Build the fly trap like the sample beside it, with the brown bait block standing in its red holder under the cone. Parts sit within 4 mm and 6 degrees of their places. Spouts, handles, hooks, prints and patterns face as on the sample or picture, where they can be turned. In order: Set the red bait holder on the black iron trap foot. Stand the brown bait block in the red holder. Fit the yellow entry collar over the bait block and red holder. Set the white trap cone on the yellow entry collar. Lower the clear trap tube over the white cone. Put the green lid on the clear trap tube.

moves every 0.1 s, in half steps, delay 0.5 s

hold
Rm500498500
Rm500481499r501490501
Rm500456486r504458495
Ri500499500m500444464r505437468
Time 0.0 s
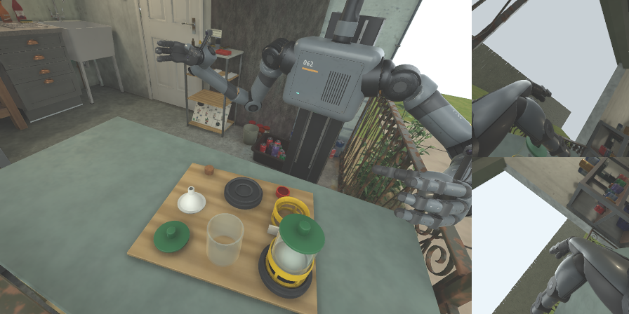C537 R455538436520489403403487481096t517487622i529606624m506607625r482607621e529606517 L569554316405502531529539587096t517513622i529394624m506393625r482393621e684575382

Rm500457457r504447448
Rm500480468r501474453
hold
Rm500498493r500500492
Ri500499501m500500495r500500497
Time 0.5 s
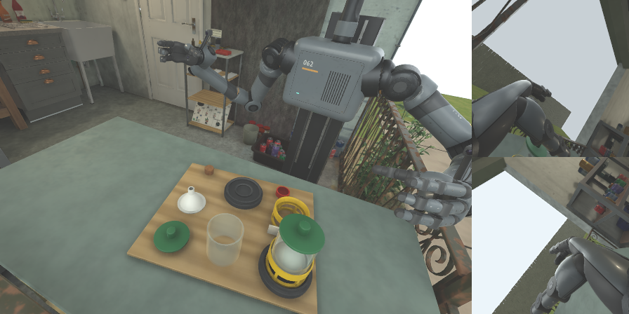C537 R455538436520489403403487481092t517487622i529606624m506587623r483593622e529606517 L569554316405502531529539587096t517513622i529394624m506393625r482393621e684575382

R507504495501498501500t500506502i499489502m500500496
R518512486507496504500t500511502i498483502
R535522473513494506500t500512501i499486500
R552532460519490509500t500512500i499491499
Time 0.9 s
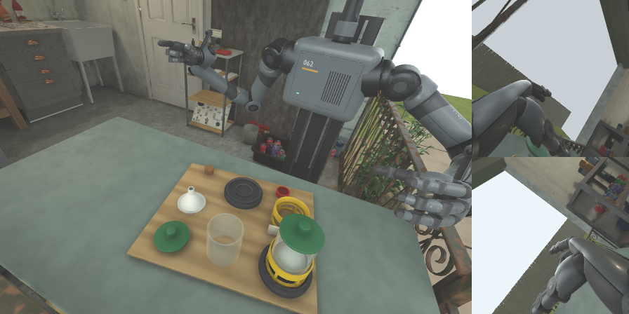C537 R455538436520489403403487481071t517487622i529605624m506544580r487540569e529606517 L569554316405502531529539587096t517513622i529394624m506393625r482393621e684575382

R564540450525488511500t500510500i500498500
R569546444528486511500t500501500i500498500
R573548442529486513500t500512500i499485499m500500498r500500498
R573548442529486513500t500502500i500498500m500499500r500501500
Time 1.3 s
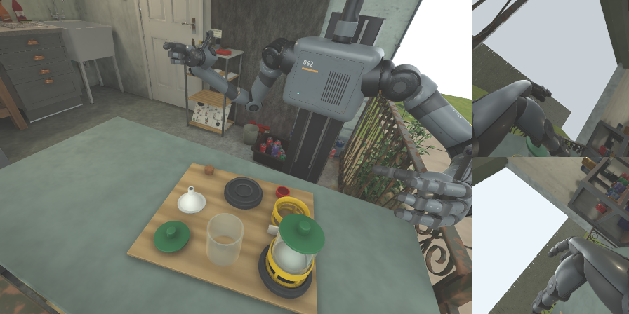C537 R458540434522493403403486479057t517495624i528592626m506544575r487540567e529606517 L569554316405502531529539587096t517513622i529394624m506393625r482393621e684575382

R573546442529486513500t500503500i500501500m500500501
R573546442528484514500t500499500m500500501r500500501e471488509
R573546442528484514500i500502500e462492498
R575546441529486513500e451492488
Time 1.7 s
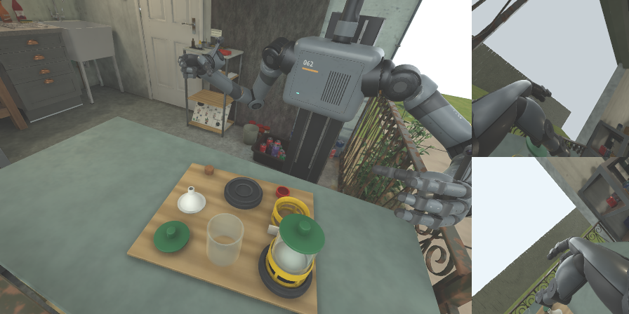C537 R472550423530513406407484468045t517504624i527586625m506544575r487540567e532604521 L569554316405502531529539587096t517513622i529394624m506393625r482393621e684575382

R573548442529486513500e444492479
R573546442529486513500e437496465
R573546439529486513500e432500447
R573546439529486513500e433500431
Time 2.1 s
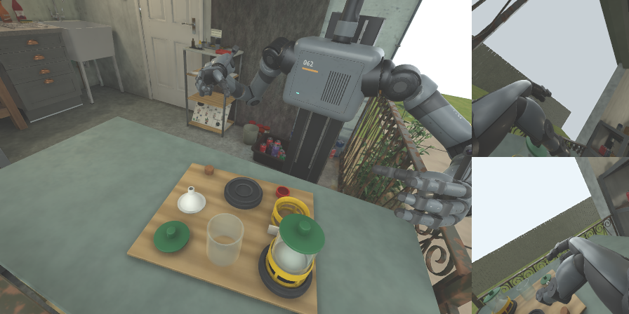C537 R488561410538535414413483454039t517508624i527584625m506544575r487540567e528601525 L569554316405502531529539587096t517513622i529394624m506393625r482393621e684575382

R573548439528486514500e436502418
R573548439528486514500e444502404
R575546441526486513500e458502397
R575548441525488511500e473502395
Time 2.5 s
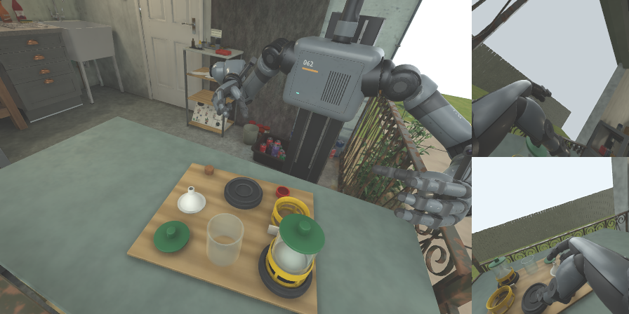C537 R503571399542553426419485443039t517508624i527584625m506544575r487540567e517600521 L569554316405502531529539587096t517513622i529394624m506393625r482393621e684575382

R575550441525488511500e487502397
R573554442525486511500e499500397
R564552450525486511500
R548546462523488510500e483478420
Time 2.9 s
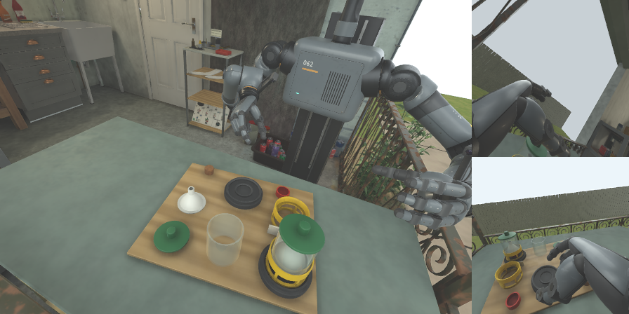C537 R519582386542571444427491433039t517508624i527584625m506544575r487540567e504601503 L569554316405502531529539587096t517513622i529394624m506393625r482393621e684575382

R528534474517492508500e477472445
R514522488510494504500
R505510497504496501500
R503504500e490490493
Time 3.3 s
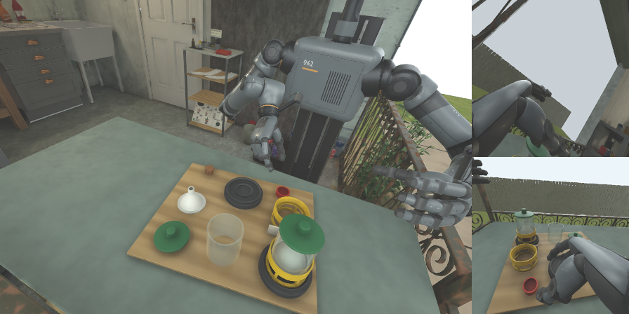C537 R537595372540585465435499424039t517508624i527584625m506544575r487540567e500601481 L569554316405502531529539587096t517513622i529394624m506393625r482393621e684575382

R500502500501500501500e484486494
R499502499e483486495
Re489490498
hold
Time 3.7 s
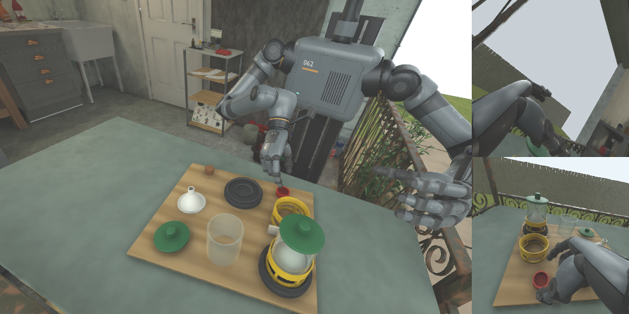C537 R542602368537590477439505421039t517508624i527584625m506544575r487540567e497597469 L569554316405502531529539587096t517513622i529394624m506393625r482393621e684575382

hold
R500502500
R499514499
R498530496
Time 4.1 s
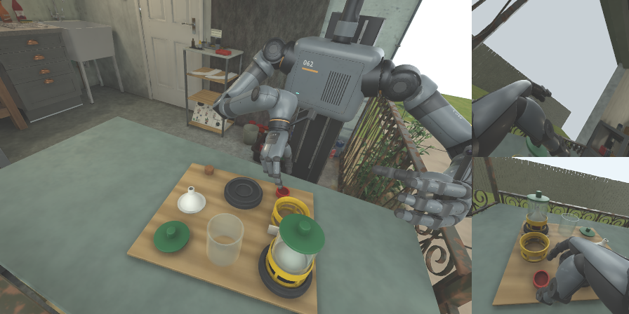C537 R543603368536591478439505421039t517508624i527584625m506544575r487540567e495595467 L569554316405502531529539587096t517513622i529394624m506393625r482393621e684575382

R500538494
R502538491
R505534491
R508528494t500501500i500497500
R505516497t500507500i499492500
